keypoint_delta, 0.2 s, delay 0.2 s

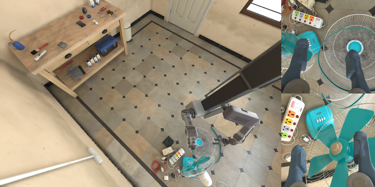R 618 1433 -49, 38 89 -26, 91 -41 -4, 72. L 855 1375 11, -53 85 1, 68 42 61, 56. Base. Camera 1884, 0 91 41, 100 0 0

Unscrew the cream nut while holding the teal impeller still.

R487536504542487472521453461 L507537496432466487476457472 B500500500
